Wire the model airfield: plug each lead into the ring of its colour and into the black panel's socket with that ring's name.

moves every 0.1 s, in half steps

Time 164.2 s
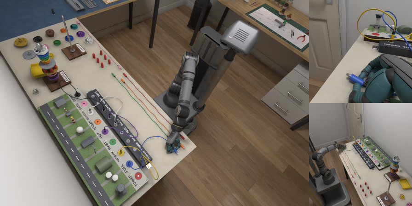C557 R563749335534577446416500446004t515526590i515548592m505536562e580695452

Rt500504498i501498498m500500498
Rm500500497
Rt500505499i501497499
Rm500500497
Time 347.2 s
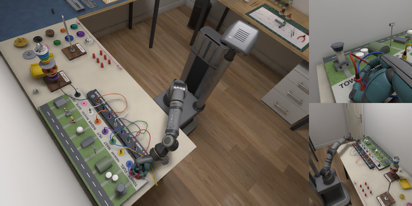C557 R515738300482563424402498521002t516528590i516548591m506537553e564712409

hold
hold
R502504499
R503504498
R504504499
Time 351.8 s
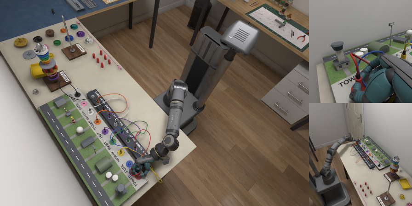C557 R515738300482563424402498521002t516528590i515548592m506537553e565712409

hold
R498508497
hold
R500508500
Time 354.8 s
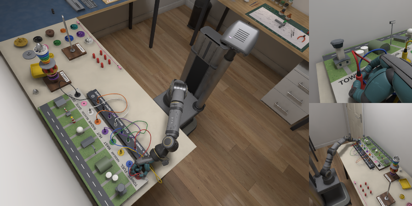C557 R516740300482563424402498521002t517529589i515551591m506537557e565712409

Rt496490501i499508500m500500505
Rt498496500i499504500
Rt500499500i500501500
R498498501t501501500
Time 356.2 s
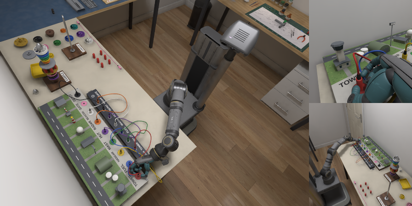C557 R515738300482563424402498521012t515522590i514556591m506537562e565712409

Rt500504499i500496499m500499499
Rt500499500i500500501m500499501
Rt500502499i500498499m499500500
Rt500500501i500500501m500500501
Rt500501500i500498500
Ri500499501
Rt500504500i501495500
hold
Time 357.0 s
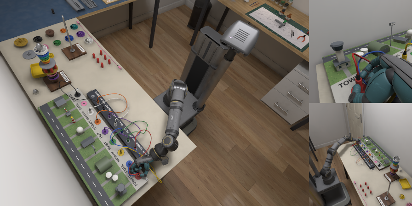C557 R515738300482563424402498521007t515525590i515553592m506536562e564712409

Ri500495500
Rt500498500i500495500
Ri500495500
Rt500501499i500498499
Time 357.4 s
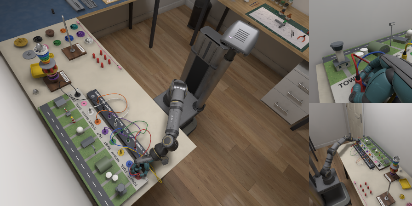C557 R515738300482563424402498521004t515525591i515547592m506536562e564712409

Rt501506498i501496497m500500498
Rt501509497i501494496m500500497
hold
Rm500500497
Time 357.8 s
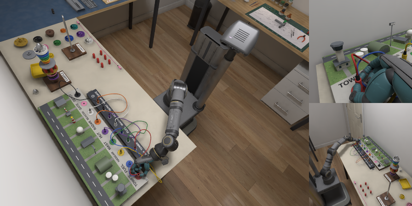C557 R515738300482563424402498521002t515527590i515547591m506536560e564712409

Rt501508497m500500497
hold
Ri502493497m500500497
hold
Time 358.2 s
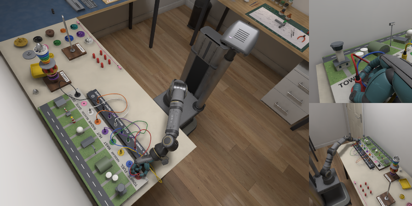C557 R515738300482563424402498521002t515527591i516547592m506537556e564712409

hold
Ri500493496m500500498
hold
hold
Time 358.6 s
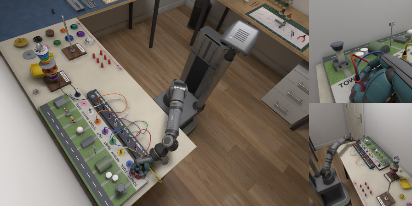C557 R515738300482563424402498521002t515527591i516547592m506537554e564712409

Rt501509496m500501499
R499500503t502514493i503488492
R503500501t503521488i504482487m500501500
R506504501t503523486i505480485
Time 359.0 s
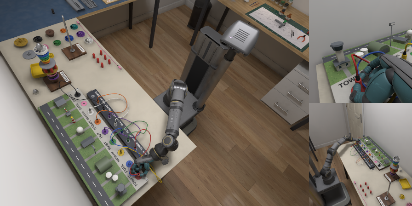C557 R515738300482563424402498521002t514527591i515547592m506538553e565712409

R504508502
R499512503i505479484m500500499
R496514501
R494514499
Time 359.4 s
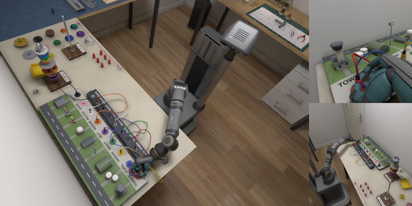C557 R515738301482562424402498521002t516527591i516547592m506538553e565712409

R499516496
R504516495
R508516497
hold
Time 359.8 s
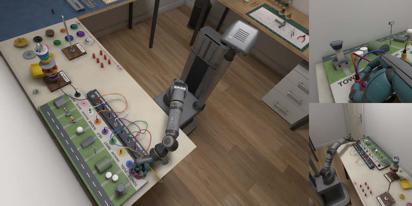C557 R515739300482562424402497521002t516528591i516547592m506538553e565712409

R504518502
R503518501
R502520499
R502520499
hold
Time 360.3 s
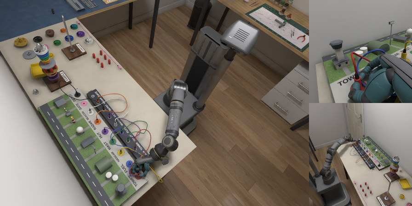C557 R515739300482562424402497521002t518528591i516547592m506538553e565712409

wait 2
R502508499t500521487i504481486m500500501
R502498499t499511494i502491493m500499504
R502496499t497500498i499504498m500498507
R502494499t496495500i498509499m499500505
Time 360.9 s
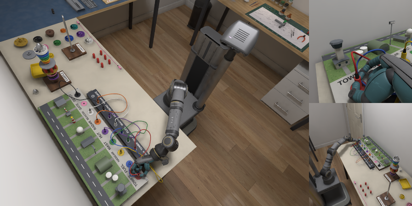C557 R515739300482563424402498521001t517528590i517548592m506536556e565712409

R502490506t497494500i497509500m499500505
R502488518t498494500i498507500m500500504
R505480528t499498500i499502500m500500503
R505470535t500500501
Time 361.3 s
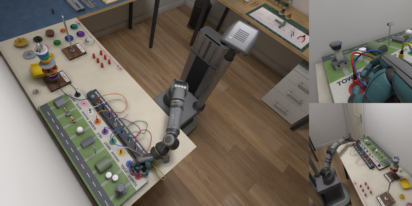C557 R516738302482563424402498521012t514522590i514557591m505536562e565710411

R510450532500498500500t500501500i500499500
R515430529500496500500
R522408529500494500500
R521396539503494501500
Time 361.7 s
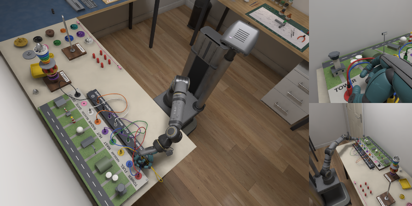C557 R518729307483563424402498520011t514523590i514556591m505536562e567705417

R512402562503490501500
R499418585504486499500t500499500
R482448606504482499500t501502499i501497499m500500499
R471474618504480499500t500499500i500500501m500500501
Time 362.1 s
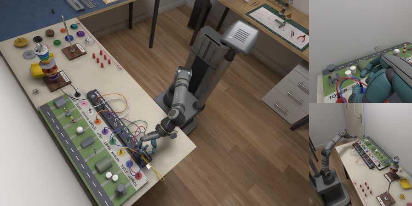C557 R520712321489564424401497511010t514523590i515556591m505536562e569699430

R463494624504480499500t501504499i501496499m500500499
R460500626506480501500t500499500i499500500m500500501
R458500624506480501500t500500501
R458500624506480501500t500499501
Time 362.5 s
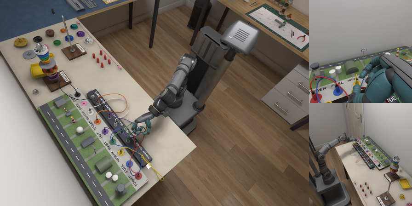C557 R514711343498566425400496499009t514524590i515555591m505536562e577695449

R458500624504480499500
R458502624504480499500
R458500624506480501500
R458502624507478500500
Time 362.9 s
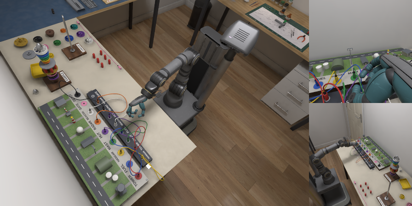C557 R507711365507568427401496487009t514524591i515555591m505536563e582696462

R460502623507478500500
R460502623507478500500t500501500
R460502623506480501500
R458500624506480501500
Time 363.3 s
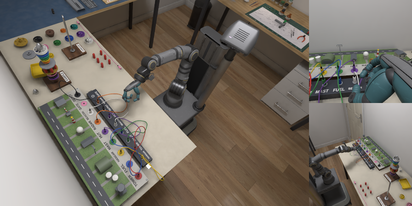C557 R502712384515570430403497476009t514524591i515555591m505536563e581698471

R459500622506480501500e480512538
R459502622506478501500
R459502622506478501500t500502499i500498499m500500499
R458502624506480501500t500499500i500500501
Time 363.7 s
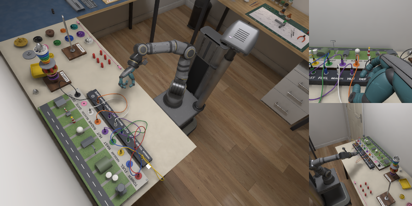C557 R494712409524572435408497462008t515525590i515555591m505536563e578700477

R460502623506480501500t500503499i500497499
R460502623506480501500t500499500i500500501e449514520
R459500622506480501500m500500501e437522528
R457500623506480498500
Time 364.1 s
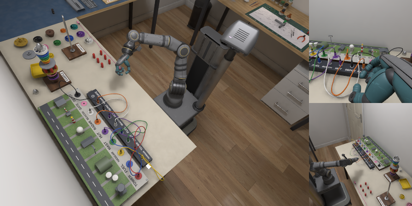C557 R489712428530574440412497452007t515526590i515554591m505536562e569702481

R457504623506482498500
R459512622506482498500
R459526619506484501500
R461540613506486501500
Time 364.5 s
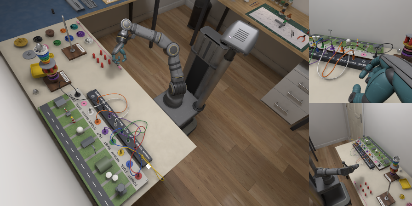C557 R481713453538576447419499441008t514524590i515554592m505536563e555710487

R463562602503490501500
R465578591502494499500t500501500
R470590581
R473590571
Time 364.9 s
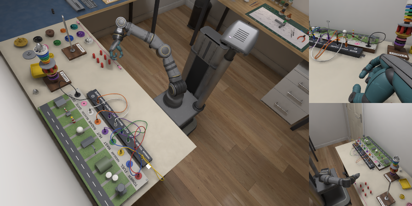C557 R475726470540576449422500437008t515525590i515554592m505536563e546720492

R479582558
R482566546
R489542527
hold
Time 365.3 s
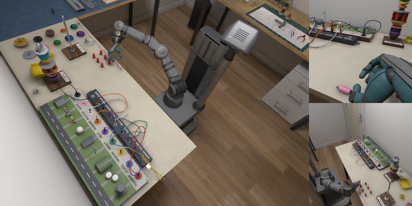C557 R472738479541576449422500437007t515525590i515554592m505536563e543726496

hold
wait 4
R501498497
hold
hold
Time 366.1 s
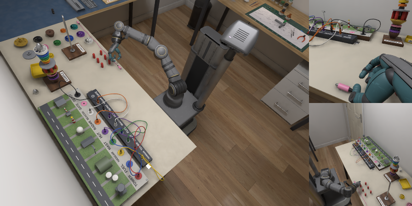C557 R472739479540576450422500437007t515525590i515554592m505536563e543726496

hold
R507514486500498500500
R517530472
R523544466
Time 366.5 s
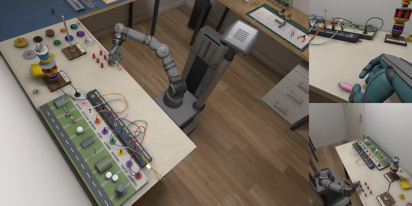C557 R473741477541576450423500437007t515525590i515554592m505536563e546725497

R522546468501498502500e545480513
R513542479
R507534488
R501522497
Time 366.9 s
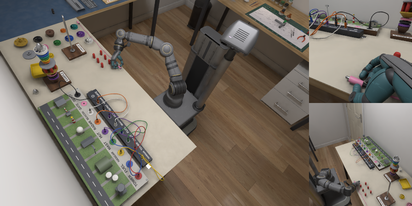C557 R476749473541577450423499436007t515525590i515554592m505536563e552723499

hold
hold
Rt499499500i500495500
hold
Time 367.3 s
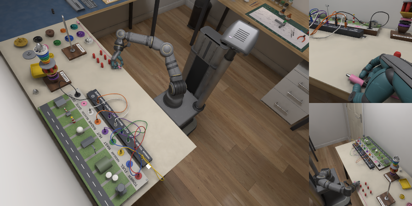C557 R476749473540577450423499436007t515525590i515552591m505536563e552723499

hold
Ri500496501
Ri500496501
Ri500496501
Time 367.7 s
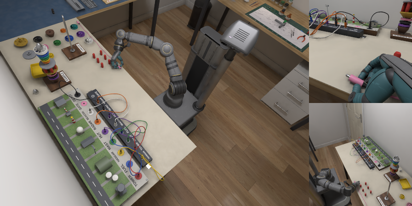C557 R476749473540577450423499436005t515525590i515548592m505536563e552723499

Ri501495500
Ri501495500
Rt500501500i500499499m500500499
Rt500504499i500498498m500500498
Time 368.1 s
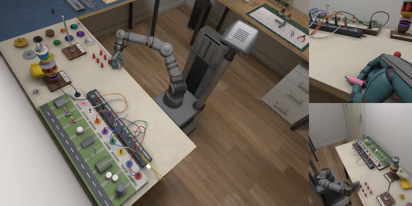C557 R476749473540577450423499436004t515525590i516546591m505536562e552723499

Rt500505499m500500497
Ri501496498
Rm500500497
hold
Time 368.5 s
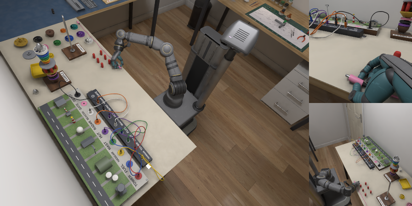C557 R476749473541577451423499436002t516526590i516546591m505537559e552723499

hold
Rt499506498i500494497m500500497e501510509
Rt499507498i500493497e502528521
Rt499508497i501492496e498544530
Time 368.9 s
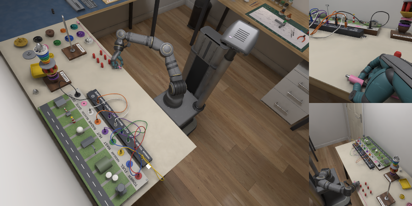C557 R476749473541577451423499436002t515527590i516546591m505537556e552725501

Rt500508497m500500498e495556532
Rm500500498e494560531
R500504500e489562527
R504490495e495542518
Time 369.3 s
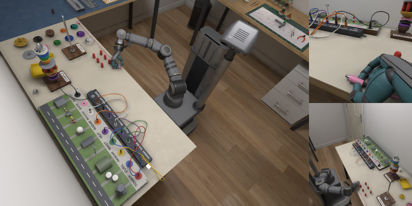C557 R476749473541577451423499436002t515527589i516546591m505537554e551734506

R510472486m500501499e500514507
R525458469
R538454453501500502500t500504499i501495499m500501499
R556458433502498503500t500503499i500496499
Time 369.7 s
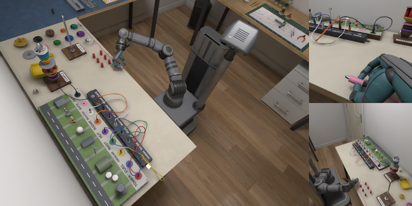C557 R481743468540577451423499436003t515527590i516546592m505538553e553735507

R570462417502498506500t501504499i501495498
R579464406503496508500i501494496
R583466401503496508500t501506498i502493496
R583468398503496508500t501507497e559480501
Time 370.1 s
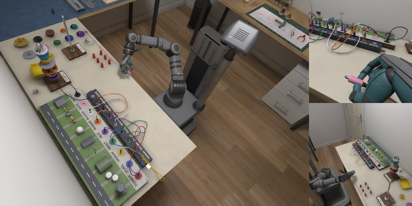C557 R494737451537580454425497434003t515526590i516546592m505538553e565729508

R583468398502496506500t501508496i502492495e552482499
R584468400502496506500e545484496
R584466400503498508500i499492495e531492499
R583466398504496509500t501508497e513500501
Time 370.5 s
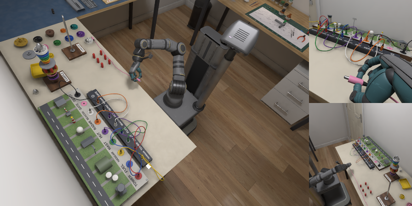C557 R509731434534583456426495433002t514527590i517546592m505538553e573726508

R581464398502496511500e503496498
R577462395504494514500e495484489
R574458395506492516500e491470480
R570454393508490519500e488456467
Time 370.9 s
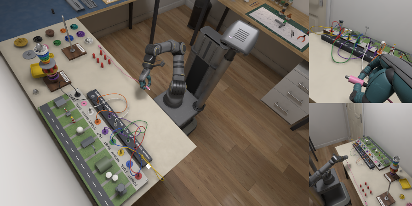C557 R521725418529587460428492431002t514527590i516546591m505538553e573724506

R566452390508490523500e490444456
R562450388509490528500e492438445
R559448388510488529500
R559446388510488529500
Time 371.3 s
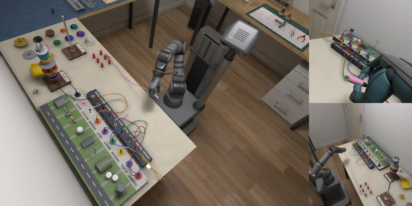C557 R533715396515594468436485425002t514527590i516546591m505538553e572713497

R559446388511488531500
R558448389511488531500
R557448387511486531500
R551448389511486531500
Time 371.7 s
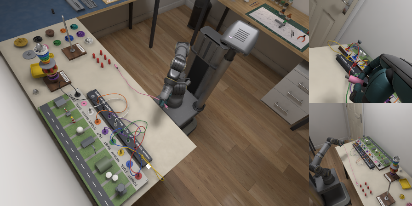C557 R543706377499597476445480419002t514527590i516546591m505538553e573702481

R542446390512486533500
R502450410513486534500
R455456434513486534500
R411470471511488531500
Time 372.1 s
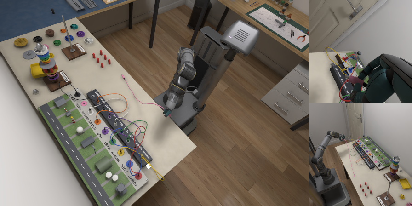C557 R543698363483597483455478413002t514527590i516546591m505538553e574696462

R385482501508490526500
R372490521507492522500
R369492528506492520500
R371496534506492520500
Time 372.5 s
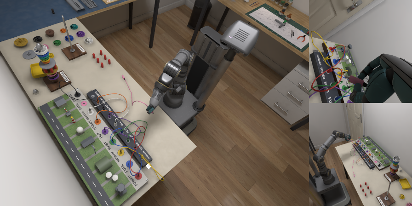C557 R519696365469594488465477409002t514527590i516546591m505538553e573695456

R371500538507492522500
R375506548508492523500
R379510553511490527500e487500492
R384516561512490528500
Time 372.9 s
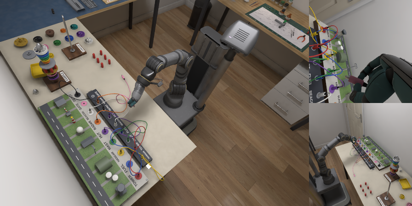C557 R497697373457590491473477406002t514527590i516546591m505538553e571695453

R390522566513488530500
R391524571513488530500t502508496i501493496
R392526573511488531500t502507497i501493497
R392528573511488531500t502508497
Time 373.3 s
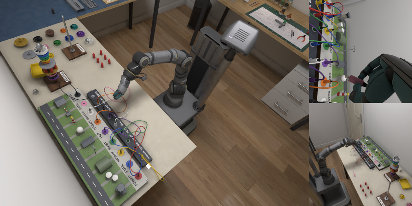C557 R481700384444583493483480404002t515527590i516546592m505538553e569695453

R393528574513488530500i502492496
R393524574514488532500t501507497i501493496
R394522571513488534500
R393530570511488534500t501505498i500494496
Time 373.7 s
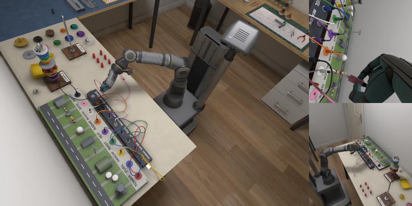C557 R459705399428569495495487401002t516527590i515546592m505538553e567696440

R392540565511488531500t501506498
R401562550510490529500t501507497i502493495
R414584529511490527500t501508497i502492495
R435604503507492522500e462522475
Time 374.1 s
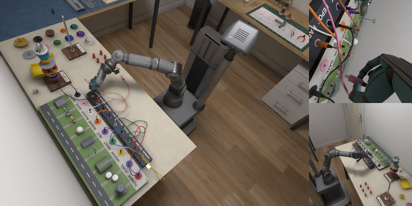C557 R442716407418557493503493400002t516527590i517546592m505538553e556700434

R449608481507494517500t500505498i500494497
R462590461505496511500t500503499i499496498
R469564446t499504499i499495497m500500501
R475536445502500503500
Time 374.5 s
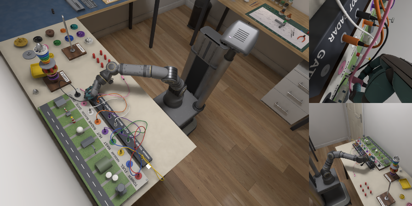C557 R435731400415552493506496400003t515527590i515546592m505538553e551704429

R480518449
R487506466
hold
hold
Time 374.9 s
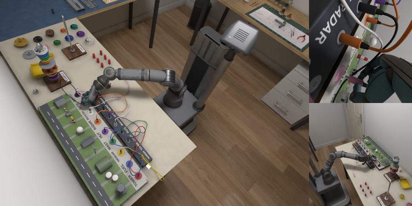C557 R433733395414551493505496400003t514527590i515546592m505538553e548707426

hold
hold
hold
hold
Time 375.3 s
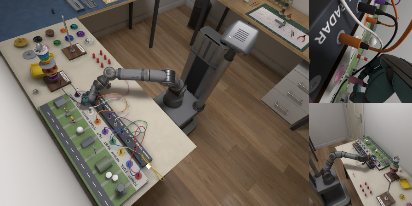C557 R433732395414551493505496400003t514527590i515546592m505538553e548707426

R499500503
hold
hold
hold
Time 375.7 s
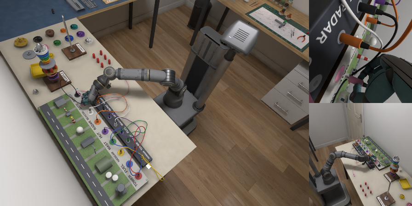C557 R433733395414551493505496400003t514527590i515546592m505538553e548707426

hold
R500504500
R499508498499500498500
R499510498
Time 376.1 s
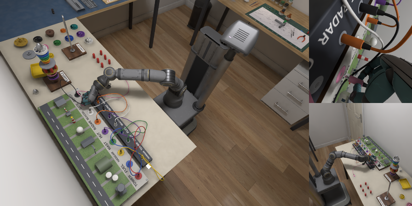C557 R433733395415552493505496400003t514527590i515546592m505538553e548707426

R499512498
R500512500
R500512500
R499508498
